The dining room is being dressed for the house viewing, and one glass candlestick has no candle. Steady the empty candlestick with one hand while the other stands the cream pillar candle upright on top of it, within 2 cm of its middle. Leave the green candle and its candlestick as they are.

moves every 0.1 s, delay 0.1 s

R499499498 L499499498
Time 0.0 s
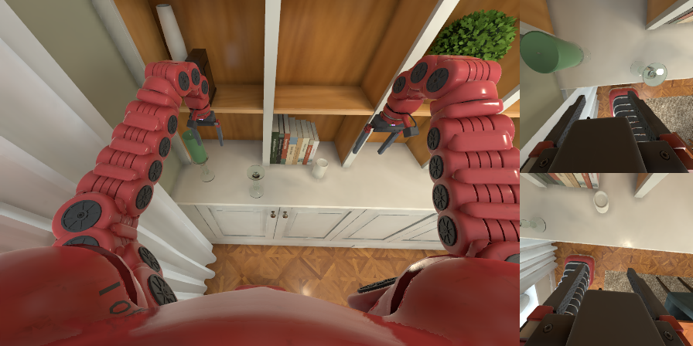C554 R596616359500600500600500497080e593554310 L448627381500600500600500497080e437561332

R500501501501500500500 L500502500502500500500
R500505506503500500500e499508503 L501507501504501499500e500503500
R500510514506501499500e498507503 L503516504507503498500e495518491
R500517522510502499500 L506524505511504497500
R501517523510502498500 L507525506512504496500
R501514519509501499500 L506519505510503496500
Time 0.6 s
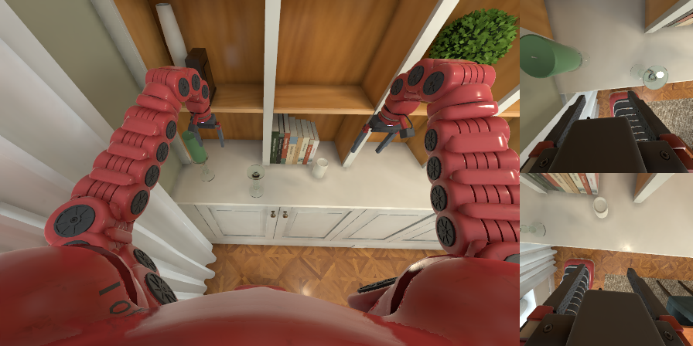C554 R596618362500600505600500496080e592555310 L449631382501600506600499495080e436565330

R500509512507501499500 L504512503507503497500
R500506510506501499500 L506507504506504498500
R500506508505501499500e498505500 L511503507507506499500e511526497
R500506508505501499500e497526504 L508502507507505500500e521541499
R500506509505500499500e497528504 L502508501505501499500e530553497
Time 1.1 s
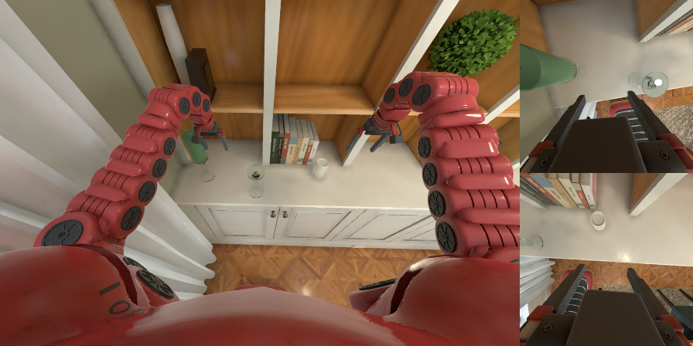C554 R596623369502599514600499495080e592559309 L451637384505599516599496490080e435572325

R500507509505501500500 L497514497503498498500e528547496
R501508508504501500500 L496515496502498498500e524536496
R500507507504501499500 L499513496502499498500e520526496
R499508508505501499500 L501511499504501499500e520522496
R499510510506501499500e497512500 L503513499506502499500e524524493
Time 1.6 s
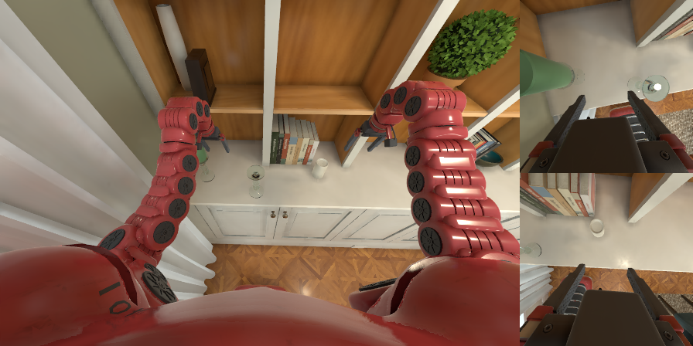C554 R597627373503598521600499494080e591568310 L452641386508597523599494488080e445590323

R498511515508500499500e492525503 L505515500507503498500e526526491
R499513515508500499500e484539506 L505517500508503498500e526527490
R498514515508501499500e479544508 L504517501508502498500e523525491
R499517515508502499500e476544508 L505519500508503498500e523525489
R498521517510502499500e469547508 L506520499510503497500e525528486
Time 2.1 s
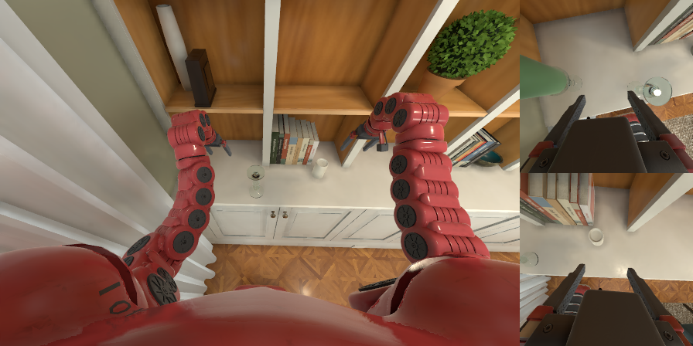C554 R596632379504595530600498493080e587578311 L454648386512594531598493483080e455600319

R498525519512502498500e464549506 L509526496512504497500e529534483
R497532520514503498500e459552504 L510530494515505496500e527541477
R496538522517503497500e453557502 L512535491518506496500e525550470
R493545522519504497500e448565500 L514538486520507495500e521554463
R491552518520504497500e448572495 L515541480521507495500e519558455
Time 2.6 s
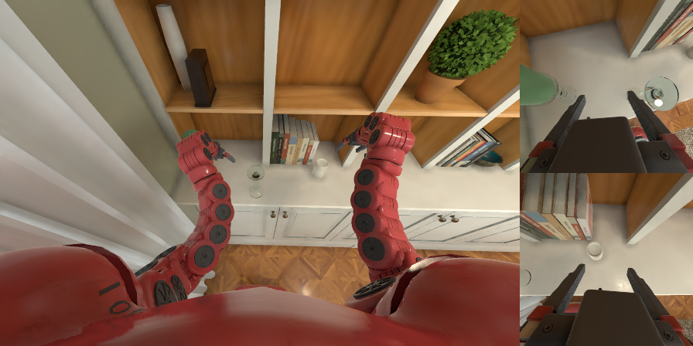C554 R596643387506589545599498489080e573598313 L458658386520586547597491476080e465614311

R490555514521504496500e453574488 L516540475522507494500e514558449
R489555510521504495500e458570479 L518539471522508494500e513554445
R487555507521504495500 L520537468522507494500
R486555503520504496500 L524536466522508494500
R485554501520503497500 L526535468521507494500
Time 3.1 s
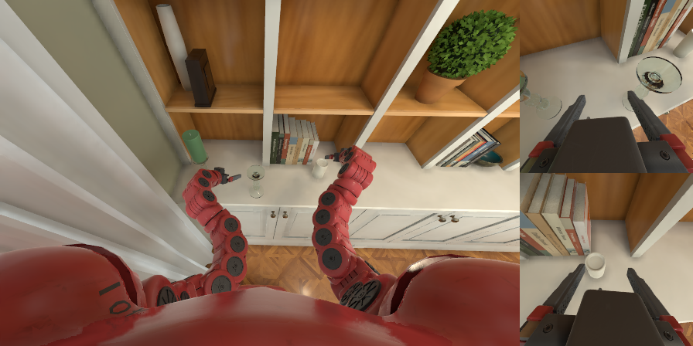C554 R593663393512575565599498485080e555625308 L464673377531569565593492464080e472636291

R484553499519503498500 L529533472521507494500
R484551498518503498500 L532531478520507494500
R485545498517503498500 L537528486518507494500
R488538497514503498500 L535525492516506495500
R491529496511502499500 L531519496513504496500
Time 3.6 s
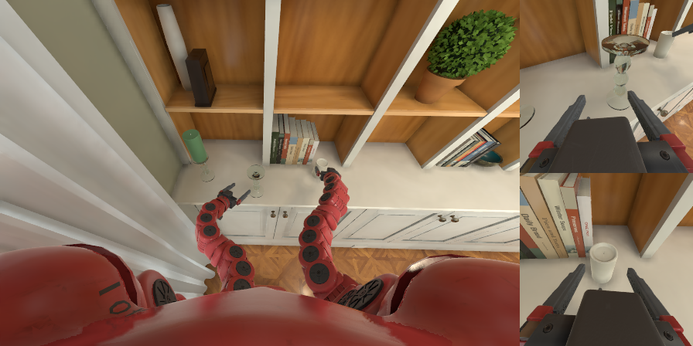C554 R587685394517556581598499481080e546645296 L476688366544545578588496452080e477651273

R496519496508502499500 L521513498509503497500
R497511496 L512507498
R499504498 L505502499502501499500
hold
L500499499
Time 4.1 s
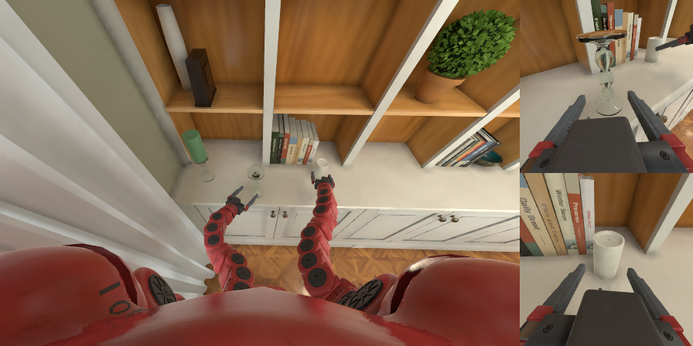C554 R584696393520545587598500478080e546653291 L486695365550531581585500448080e477658270

hold
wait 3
R500497498 L500498499
hold
hold
L500498498
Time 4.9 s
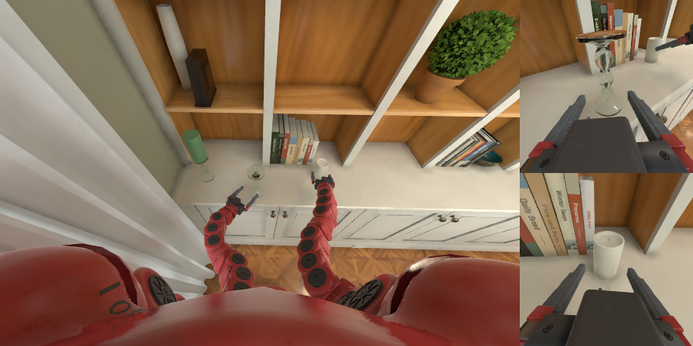C554 R584695393520545587598500478080e546653291 L486695365550531581585500448080e477658269

hold
hold
R501500505 L504500505
R503502512500500501500 L508501511
R506502525 L514501522
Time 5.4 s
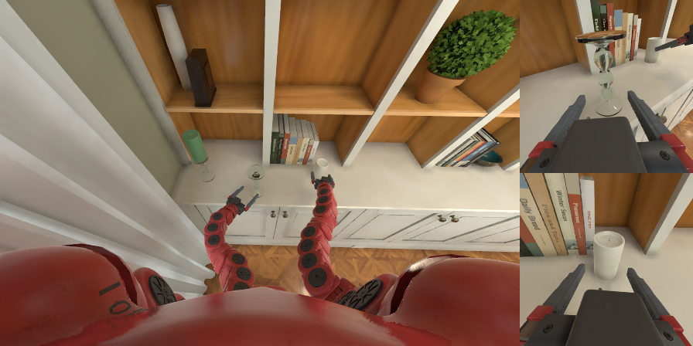C554 R584695393520545587598500478080e546653291 L486695365550531581585500448080e477658270

R509502534 L518502531501500501496
R509502537 L521500535
R509501534 L521500534
R507498528 L518499527500500500496
R507495522 L511498520
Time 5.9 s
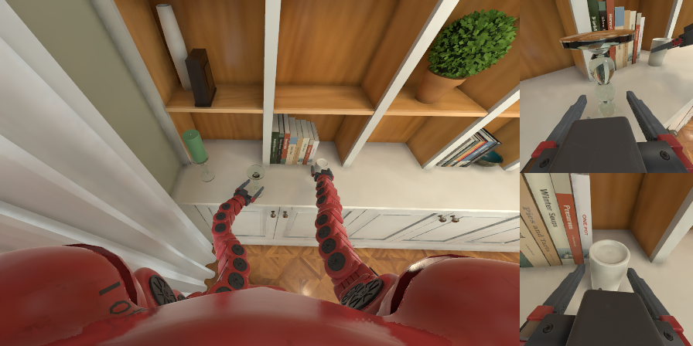C554 R587698406520545587598500478080e559648300 L494696378550530581585500448072e476658277

R504494513 L507498511499500500496
hold
L501498501500500500496
R499498499500500500496 L500498499
L500498499500500500496
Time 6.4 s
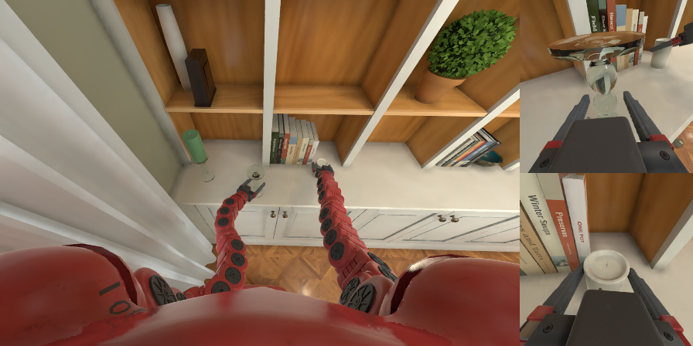C554 R588697411519545587598501478080e564646306 L497696382550531581585500448064e475657281

hold
R500498498500500500496 L500499499500500500496
R500498498
R500498498500500500496 L499499499501500500496
hold
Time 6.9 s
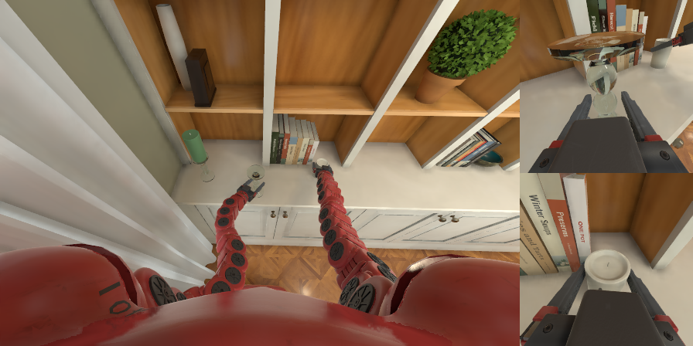C554 R588697411519545587598501478068e564646307 L497696382550531581585500448052e475657281

R500498499500500499496 L499498499500500500496
hold
R500498499500500500496 L500498499500500500496
hold
R500498499500500500496 L500499499500500500496
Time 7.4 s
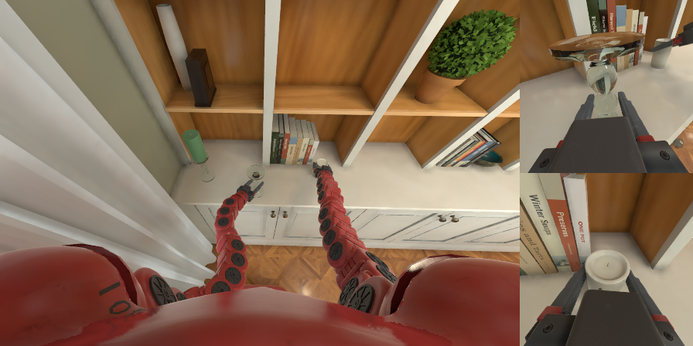C554 R588697411520545587598500478066e563646307 L497695382550531581585500448044e475657281

hold
R500498499501500499505 L499499499500500500496
hold
L499499499500500500496
R500498498500500500500
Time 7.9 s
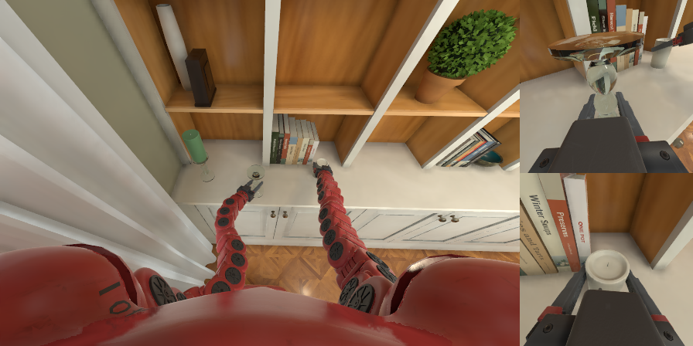C554 R588697412520545587598500478065e563646307 L497696382550531581585500448033e475657281

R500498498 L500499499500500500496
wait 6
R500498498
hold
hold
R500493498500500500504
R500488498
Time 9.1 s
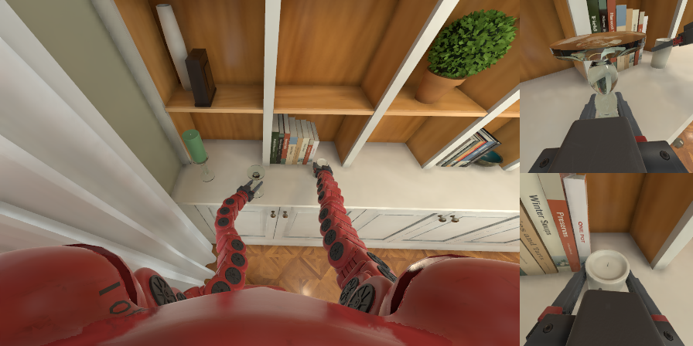C554 R588697411520545587598501478065e564646307 L497696382550531581585500448033e475657281

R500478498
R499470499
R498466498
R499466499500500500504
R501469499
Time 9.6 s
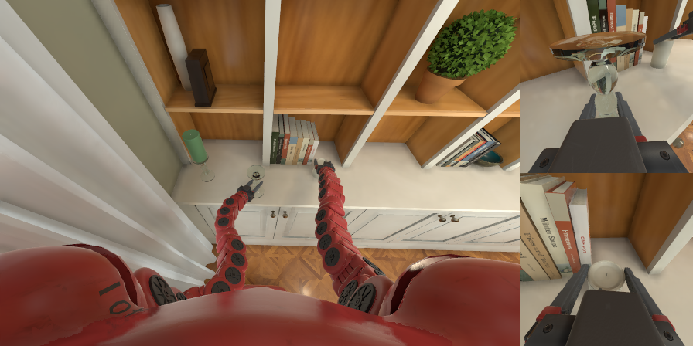C554 R588687411519545587598501478068e560646305 L497696382550531581585500448033e475657281

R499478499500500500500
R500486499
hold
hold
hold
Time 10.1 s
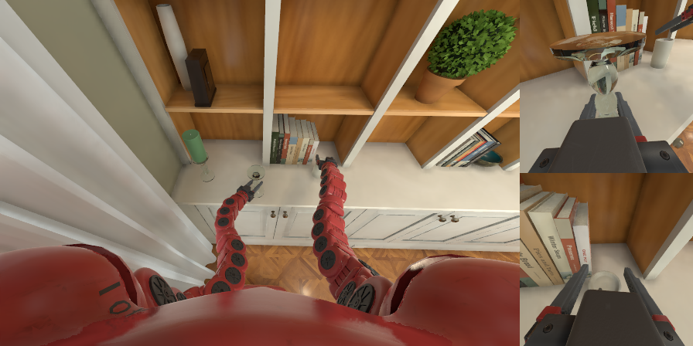C554 R588680411520545587598501478067e557644305 L497696382550531581585500448033e475657281

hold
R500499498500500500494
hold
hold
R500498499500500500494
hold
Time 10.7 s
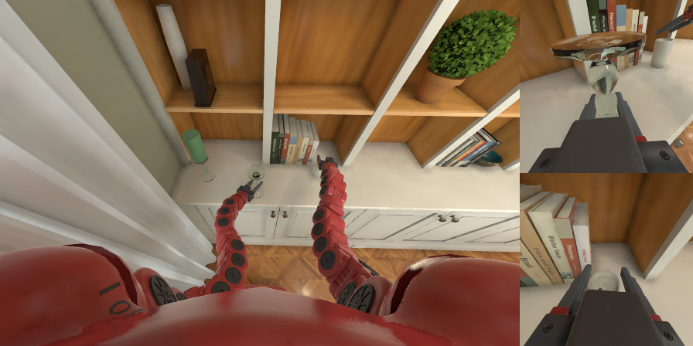C554 R588680411519545587598501478055e557644305 L497696382550531581585500448033e475657281

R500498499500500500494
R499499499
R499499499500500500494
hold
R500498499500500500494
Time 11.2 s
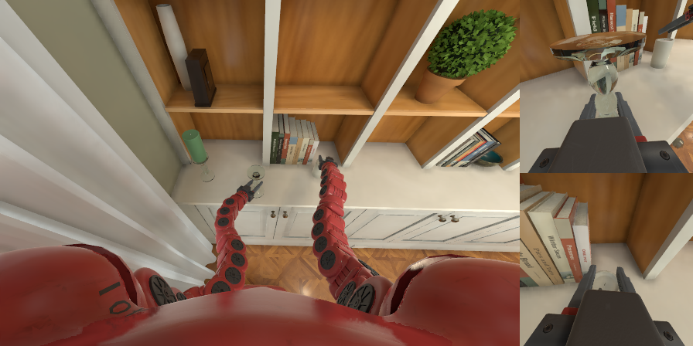C554 R588680411519545587598501478038e557644305 L497696382550531581585500448033e475657281

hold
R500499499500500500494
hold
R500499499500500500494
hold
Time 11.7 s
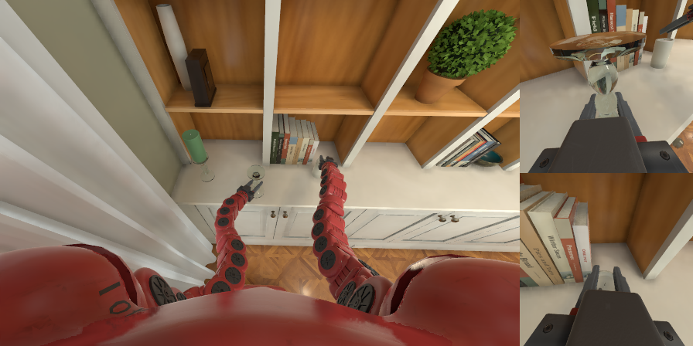C554 R588680411519545587598501478026e558644305 L497696382550531581585500448033e475657281

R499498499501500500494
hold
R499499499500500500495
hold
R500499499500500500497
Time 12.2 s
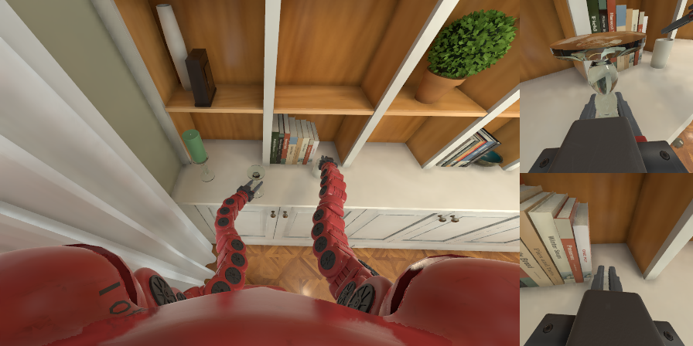C554 R588680411519545587598501478008e557644305 L497696382550531581585500448033e475657281

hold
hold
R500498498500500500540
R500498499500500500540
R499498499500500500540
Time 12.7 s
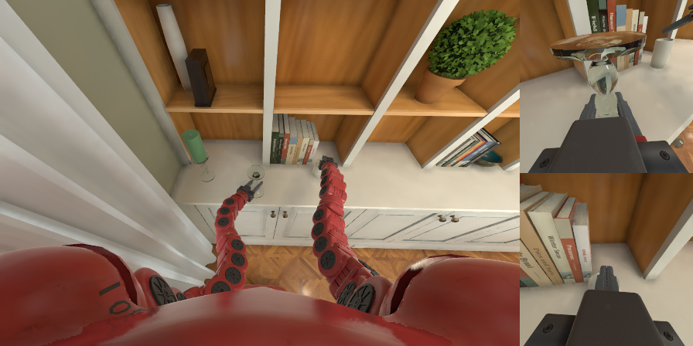C554 R588680411519545587598501478000e558644305 L497696382550531581585500448033e475657281

R499498499500500500540
R499499499500500500540
R500499499500500500540
R500499499500500500536
hold
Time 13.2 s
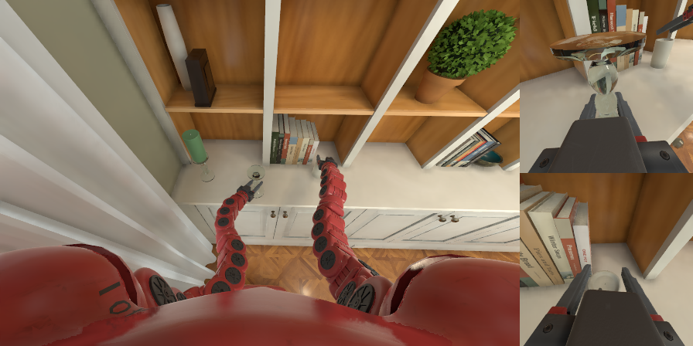C554 R588680411519545587598501478058e557644305 L497696382550531581585500448033e475657281

hold
L500499499500500500505
R499501500
R499507501500500499500
R500514501
R500522500
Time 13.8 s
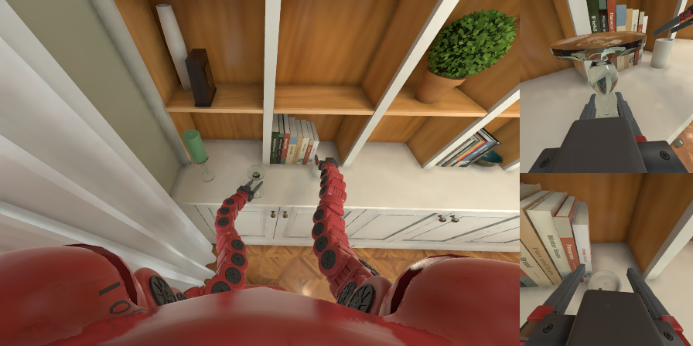C554 R588681412520545587597500478079e558644305 L497696382550531581585500448033e475657281

R499528499
R500529499
R500528498
R501523498
R499518497
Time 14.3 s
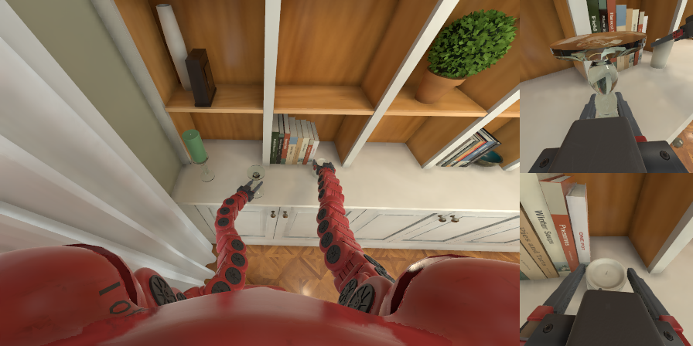C554 R588693412520545587597500478079e562646306 L497696382550531581585500448033e475657281

hold
hold
hold
R500498499500500500496
hold
R500498499
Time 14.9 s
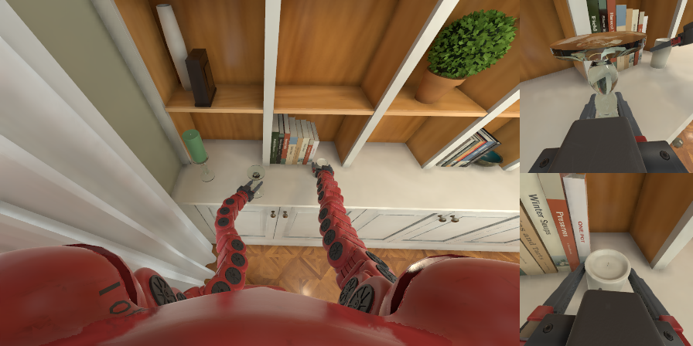C554 R588697412520545587598500478079e564646307 L497696382550531581585500448033e475657281

R500498499501500500496
hold
R500498499500500500496
hold
R500499499500500500496
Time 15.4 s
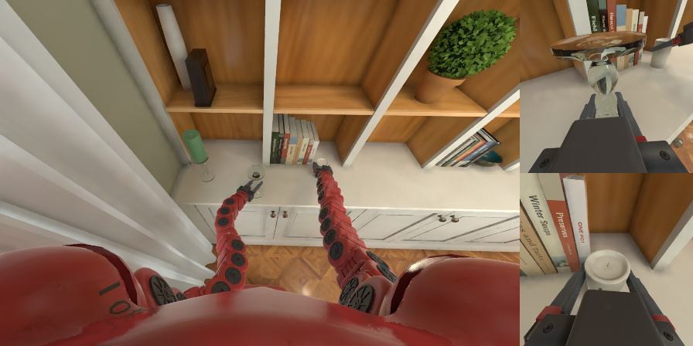C554 R588696412520545587597500478068e564646307 L497696382550531581585500448033e475657281

hold
hold
R500499499500500500496
R500499499500500500496
R500499499500500500505
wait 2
R500494499500500500504
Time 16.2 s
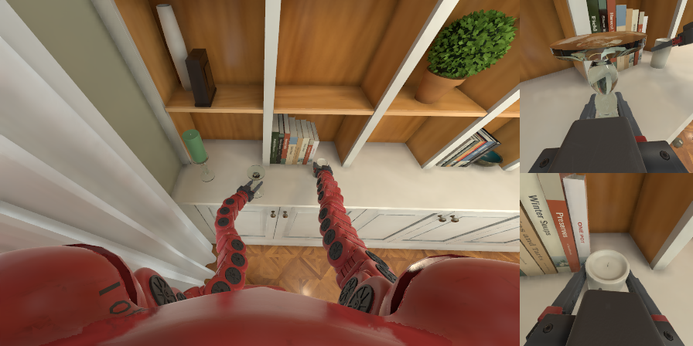C554 R588696412520545587597500478065e564646307 L497696382550531581585500448033e475657281

R500489499
R499479499
R500468499
R499464498
R500462499
